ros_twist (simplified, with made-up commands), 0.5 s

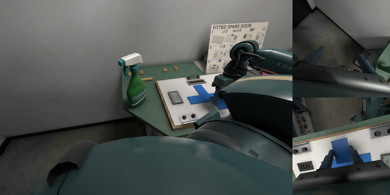R 157 -474 71, -25 9 -96, 35 94 0, 49. L 396 302 310, 46 7 -88, 14 -99 -1, 105. Base. Head -31 49. Camera 95 -40 419, 56 -34 -76, -52 -86 0

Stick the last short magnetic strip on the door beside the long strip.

right_twist: {linear: {x: 0.000, y: 0.001, z: -0.007}, angular: {x: 0.00, y: 0.00, z: -0.01}}
right_gripper: {position: 0.036}
left_twist: {linear: {x: 0.000, y: 0.000, z: 0.000}, angular: {x: 0.00, y: 0.00, z: 0.00}}
left_gripper: {position: 0.105}
cmd_vel: {linear: {x: 0.000, y: 0.000}, angular: {z: 0.000}}
head: {pan: 0.00, tilt: 0.00}
